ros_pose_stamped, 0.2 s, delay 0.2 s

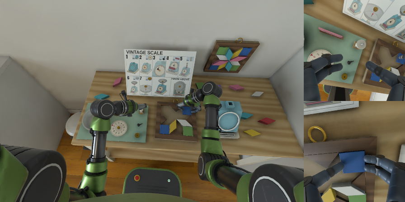R 522 -185 829, 0 0 -100, -1 -100 0, 41, tips 0 -30 129, 12 28 131, -12 28 131. L 442 124 941, 37 -10 -92, 25 -95 20, 48, tips 0 33 130, 12 -32 131, -12 -32 131. Base. Camera 100 5 1621, 51 4 -86, 7 -100 0
right_pose: {position: {x: 0.5218, y: -0.1852, z: 0.8294}, orientation: {x: 1.000, y: -0.003, z: 0.002, w: 0.000}}
right_gripper: {position: 0.0414}
right_thumb: {thumb_x: 0.0000, thumb_y: -0.0303, thumb_z: 0.1290}
right_index: {index_x: 0.0115, index_y: 0.0281, index_z: 0.1311}
right_middle: {middle_x: -0.0115, middle_y: 0.0282, middle_z: 0.1311}
left_pose: {position: {x: 0.4423, y: 0.1237, z: 0.9413}, orientation: {x: 0.971, y: 0.141, z: 0.179, w: 0.078}}
left_gripper: {position: 0.0481}
left_thumb: {thumb_x: 0.0000, thumb_y: 0.0330, thumb_z: 0.1297}
left_index: {index_x: 0.0115, index_y: -0.0322, index_z: 0.1305}
left_middle: {middle_x: -0.0115, middle_y: -0.0322, middle_z: 0.1306}
base: {forward: 0.0000, left: 0.0000, turn_left: 0.000}

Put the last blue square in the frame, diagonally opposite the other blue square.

right_pose: {position: {x: 0.5218, y: -0.1853, z: 0.8305}, orientation: {x: 1.000, y: -0.003, z: 0.003, w: 0.000}}
right_gripper: {position: 0.0470}
right_thumb: {thumb_x: 0.0000, thumb_y: -0.0334, thumb_z: 0.1311}
right_index: {index_x: 0.0115, index_y: 0.0311, index_z: 0.1310}
right_middle: {middle_x: -0.0115, middle_y: 0.0312, middle_z: 0.1310}
left_pose: {position: {x: 0.4424, y: 0.1236, z: 0.9413}, orientation: {x: 0.971, y: 0.141, z: 0.179, w: 0.078}}
left_gripper: {position: 0.0484}
left_index: {index_x: 0.0115, index_y: -0.0319, index_z: 0.1306}
left_middle: {middle_x: -0.0115, middle_y: -0.0319, middle_z: 0.1306}
